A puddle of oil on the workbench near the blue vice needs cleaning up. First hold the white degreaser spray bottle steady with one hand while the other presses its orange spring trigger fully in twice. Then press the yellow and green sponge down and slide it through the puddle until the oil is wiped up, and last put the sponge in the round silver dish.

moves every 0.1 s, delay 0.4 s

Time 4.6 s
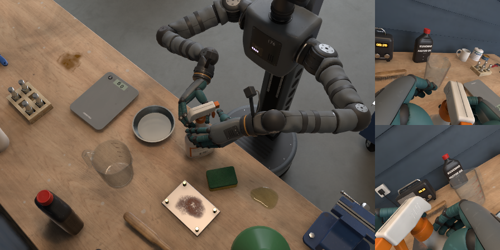C560 R502761405531537412406500467030t515523625i521566626m504568626r487572623l473571610e475771504 L506753400452562562579500561096t515512623i521394624m504394625r487393622l472396602e614740395

R500501501t505540482i499479492m500487496l500499500
R499502501t505540482l500498500
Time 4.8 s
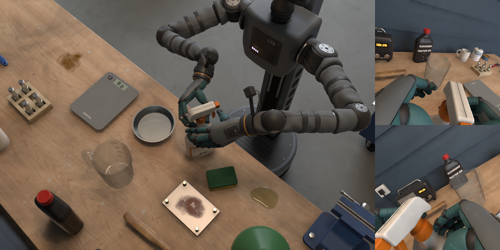C560 R502761405531537412406500467029t515523625i521565626m504568626r487572622l473567610e475771504 L506753400452562562579500561096t515512623i521394624m504394625r487393622l472396602e614740395

R499503501
hold
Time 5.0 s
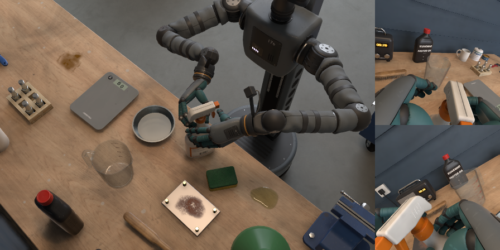C560 R502761405531538412406499467026t515526624i521565625m504569625r487573622l473566610e475771504 L507753400452562562579500561096t515512623i521394624m504394625r487393622l472396602e614740395

hold
hold
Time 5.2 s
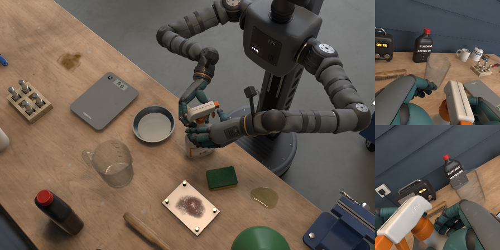C560 R502761405531537412406499467026t515526624i521565625m504569625r487573622l473565610e475771504 L507753400452562562579500561096t515512623i521394624m504394625r487393622l472396602e614740395

hold
L500500501
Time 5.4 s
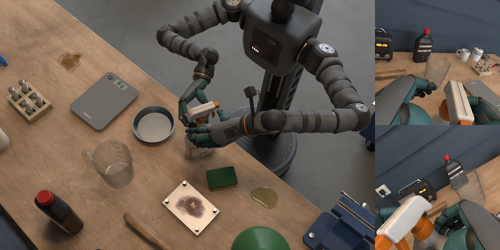C560 R502761405531537412406499467026t515526624i521565625m504569625r487573622l473564610e475771504 L507753400452562562579500561096t515512623i521394624m504394625r487393622l472396602e614740395

hold
hold
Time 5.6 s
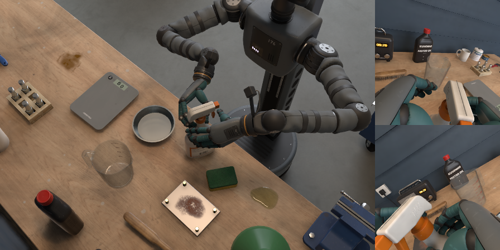C560 R502761405531537412406499467026t515526624i521565625m504569625r487573622l473564610e475771504 L507753400452562562579500561096t515512623i521394624m504394625r487393622l472396602e614740395

R501503501 L494500499
R503503500 L488500496
